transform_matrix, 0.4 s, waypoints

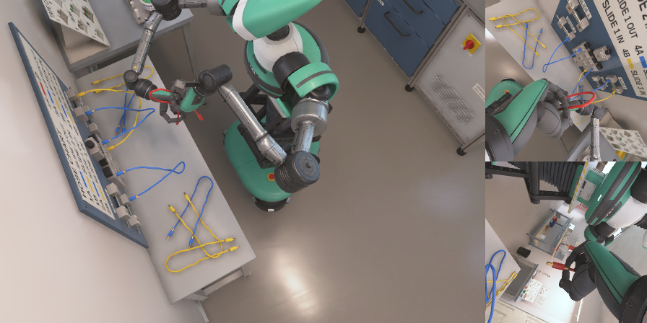R 427 16 1029, 11 95 -28, -99 11 -3, 0, tips 18 37 105, 19 52 107, 6 45 63, -10 41 56, -22 41 51. L 415 13 1220, 29 -87 -40, -41 -49 77, 0, tips 17 -37 107, 19 -53 109, 6 -45 62, -10 -44 56, -22 -42 51. Base. Camera 498 672 2209, -15 -33 -93, -88 48 -2
right matrix: -0.002 -0.993 0.114 0.427 -0.283 0.110 0.953 0.016 -0.959 -0.030 -0.281 1.029; gripper: 0.000; thumb: 0.018 0.037 0.105; index: 0.019 0.052 0.107; middle: 0.006 0.045 0.063; ring: -0.010 0.041 0.056; little: -0.022 0.041 0.051
left matrix: 0.865 -0.411 0.288 0.415 0.059 -0.487 -0.872 0.013 0.499 0.771 -0.397 1.220; gripper: 0.000; thumb: 0.017 -0.037 0.107; index: 0.019 -0.053 0.109; middle: 0.006 -0.045 0.062; ring: -0.010 -0.044 0.056; little: -0.022 -0.042 0.051
base: 0.000 0.000 0.000

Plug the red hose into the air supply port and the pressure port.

right matrix: 0.416 -0.886 0.204 0.400 -0.456 -0.009 0.890 -0.022 -0.787 -0.464 -0.408 1.122; thumb: 0.020 0.058 0.092; index: 0.023 0.032 0.093; ring: -0.011 0.043 0.056; little: -0.021 0.041 0.051
left matrix: 0.960 -0.002 0.278 0.418 0.256 -0.388 -0.885 0.019 0.110 0.922 -0.372 1.171; thumb: 0.019 -0.050 0.101; index: 0.021 -0.042 0.101; ring: -0.010 -0.043 0.056; little: -0.022 -0.042 0.050
